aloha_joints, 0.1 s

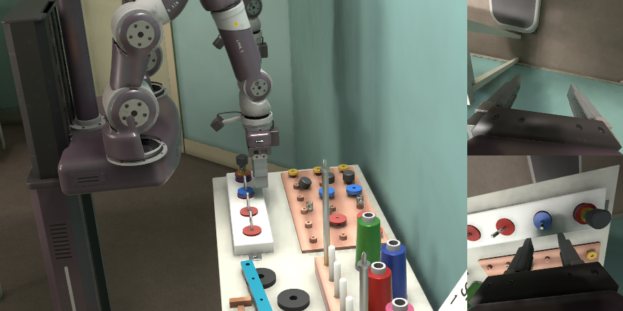R joints -11 12 27 125 0 16 12, 323 -138 54, -1 0 -100, 2 100 0, 49. L joints 23 11 19 115 0 34 -23, 356 315 121, 0 0 -100, 0 100 0, 94. Torso joints 668. Base. Camera 198 -1622 776, 4 91 -41, 99 -8 -7
[0.400, 0.193, 0.335, 2.013, -0.001, 0.599, -0.399, 1.00, -0.191, 0.213, 0.479, 2.174, -0.003, 0.281, 0.211, 0.53, 0.668, 0.000, 0.000, 0.000]

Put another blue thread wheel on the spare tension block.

[0.400, 0.193, 0.335, 2.014, -0.001, 0.599, -0.399, 1.00, -0.148, 0.319, 0.424, 2.016, -0.006, 0.388, 0.172, 0.53, 0.668, 0.000, 0.000, 0.000]
